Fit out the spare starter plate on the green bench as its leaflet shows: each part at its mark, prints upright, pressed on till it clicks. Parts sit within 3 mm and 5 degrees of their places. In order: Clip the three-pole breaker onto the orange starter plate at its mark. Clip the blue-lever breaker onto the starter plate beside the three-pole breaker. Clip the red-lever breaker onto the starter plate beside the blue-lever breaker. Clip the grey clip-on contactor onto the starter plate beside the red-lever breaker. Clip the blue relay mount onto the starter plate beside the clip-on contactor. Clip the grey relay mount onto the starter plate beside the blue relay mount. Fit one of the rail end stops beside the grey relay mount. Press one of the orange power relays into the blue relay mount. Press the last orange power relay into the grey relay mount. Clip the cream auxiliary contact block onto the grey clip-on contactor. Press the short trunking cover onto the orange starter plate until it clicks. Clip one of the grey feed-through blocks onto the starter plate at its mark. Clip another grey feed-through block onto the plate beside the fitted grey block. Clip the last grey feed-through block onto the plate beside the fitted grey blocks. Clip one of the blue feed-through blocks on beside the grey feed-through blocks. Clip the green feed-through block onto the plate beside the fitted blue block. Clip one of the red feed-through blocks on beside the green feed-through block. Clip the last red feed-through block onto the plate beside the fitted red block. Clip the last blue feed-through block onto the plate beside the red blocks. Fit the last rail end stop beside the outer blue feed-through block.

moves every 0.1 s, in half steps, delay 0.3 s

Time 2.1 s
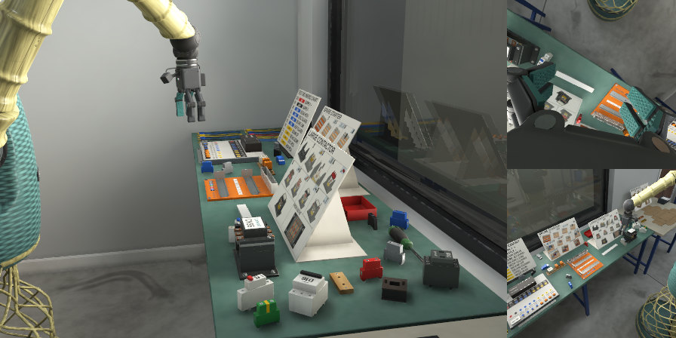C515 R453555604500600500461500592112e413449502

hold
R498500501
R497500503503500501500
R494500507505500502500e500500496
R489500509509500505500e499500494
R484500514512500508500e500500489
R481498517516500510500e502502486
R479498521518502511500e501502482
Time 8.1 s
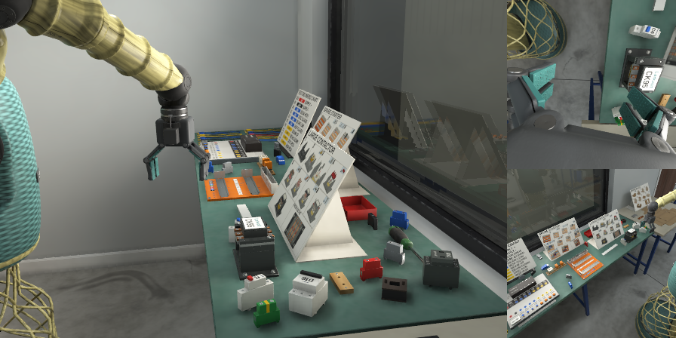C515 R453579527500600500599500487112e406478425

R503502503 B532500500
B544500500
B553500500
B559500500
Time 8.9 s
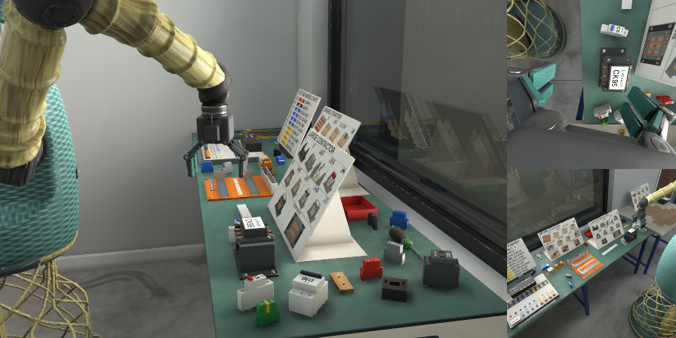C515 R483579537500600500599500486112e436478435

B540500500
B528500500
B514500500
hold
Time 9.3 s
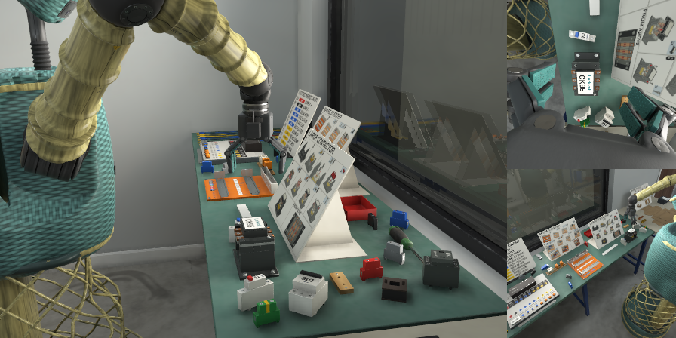C515 R504580543499600500599501486112e457478442

hold
hold
hold
hold
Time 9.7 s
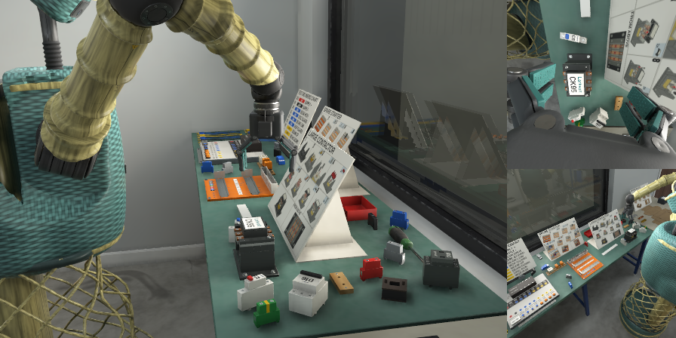C515 R507579544500600500599500486112e460478443

hold
hold
hold
hold
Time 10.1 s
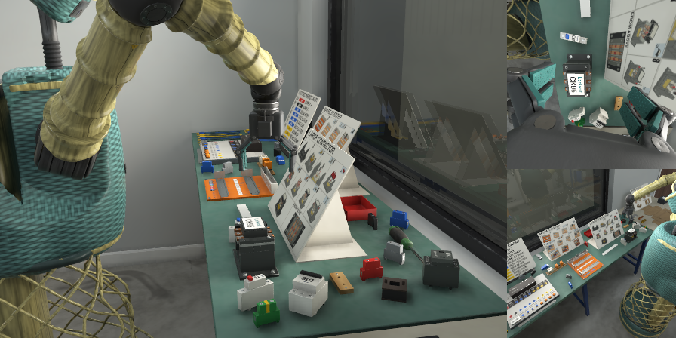C515 R507580544500600500599500486112e460478443

R502502490500506500473
R506506475500514500500
R512512455500526500500
R518518437500540500500
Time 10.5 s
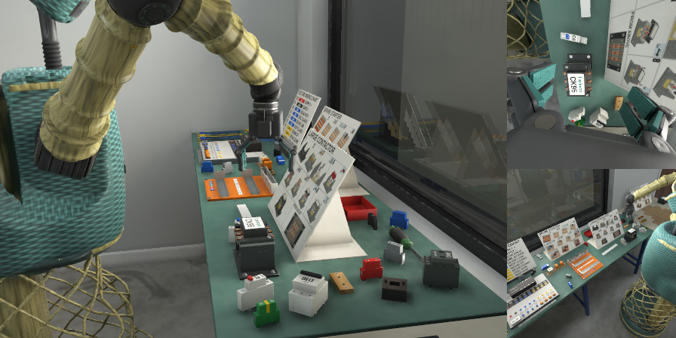C515 R507580544500600500599500484111e460479442

R521518429500550500500
R521516429500556500500
R520514432497558499500
R518514437497558499500
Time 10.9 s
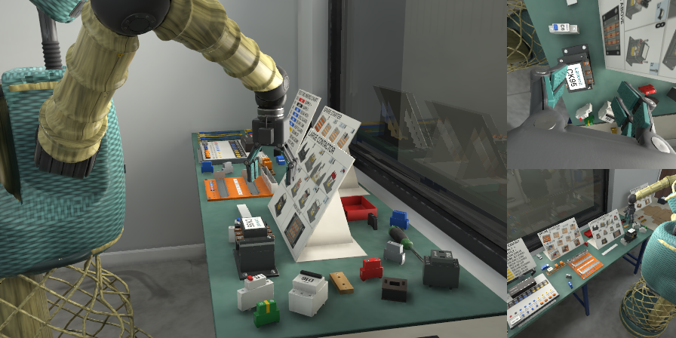C515 R511583531499600501591501458085e454483434

R516516442497558499500
R515518445497556499500e480524470
R514518450498552501500e494578443
R515518451500550500500e498620424
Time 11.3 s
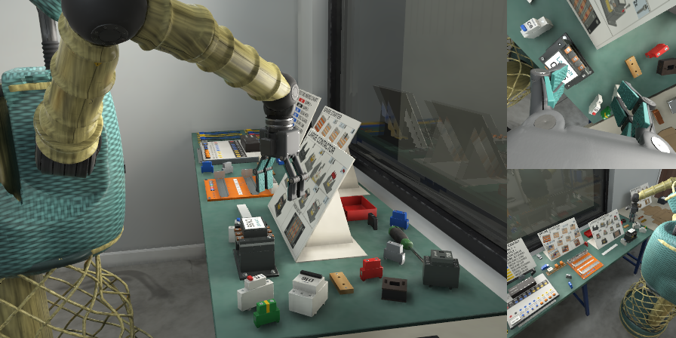C515 R515587516500600500561500420085e447485428

R515522451499552498500e497636427
R514524450497554499500e494642433
R514526450498556501500e491646442
R515528447498558501500e490646454
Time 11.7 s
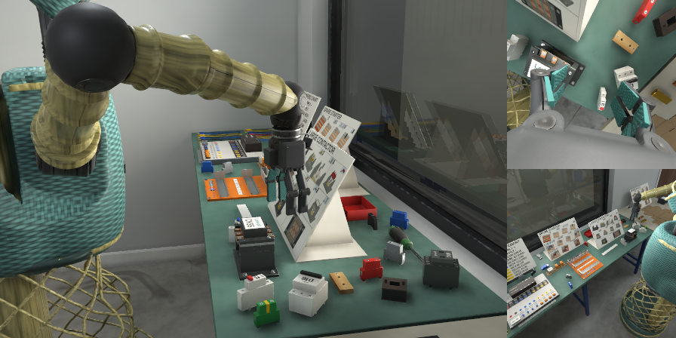C515 R518591506500600501530501405085e446508413

R516532444497558499500e489648466
R517536442497558499500e482650471
R518540437498554501500
R519544434498550501500e472598486
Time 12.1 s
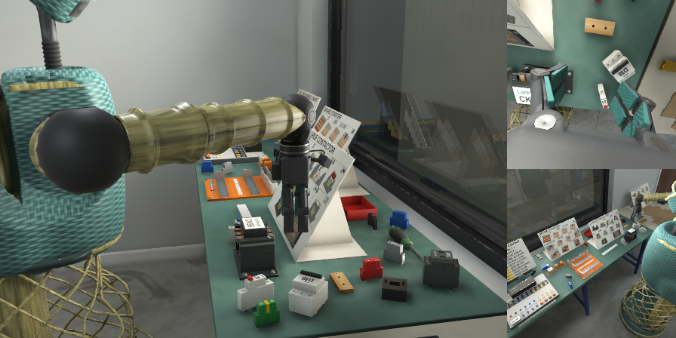C515 R521597494500600501488501401085e443540403

R514540450497540499500e476562491
R507532473497526499500e484528494
R502518490497512499500e495504498
R501504502e499490498
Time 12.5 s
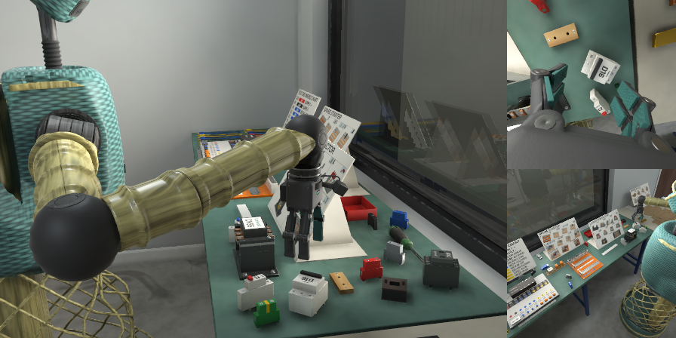C515 R525607481500600501452501412085e438563399

R500500504
R499498503500500500500
hold
hold
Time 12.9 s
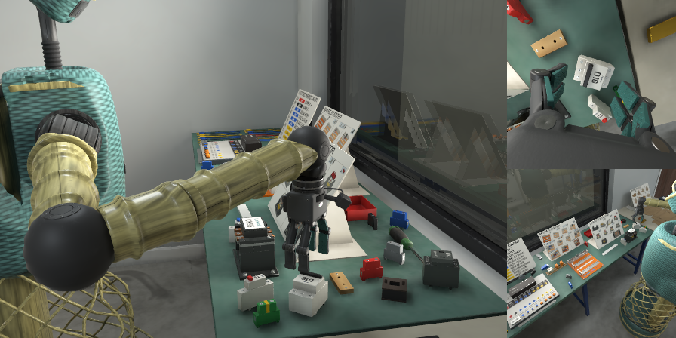C515 R526609480500600500448500415085e437563399

R500500500
R500504500500500500477
R502510499
R503522497499500498500
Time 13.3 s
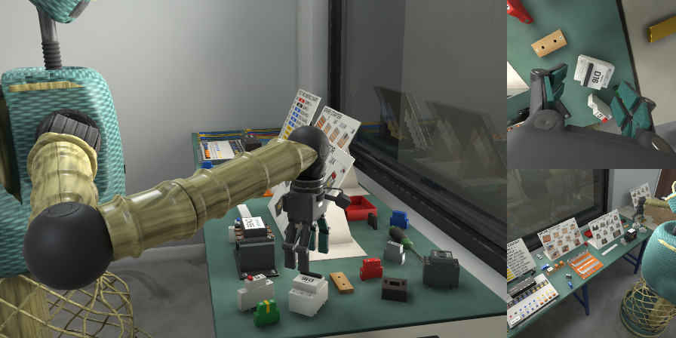C515 R526609479500600500447500415085e437563399

R504536494e495502498
R502540495
R499534498
R498526501500500500491
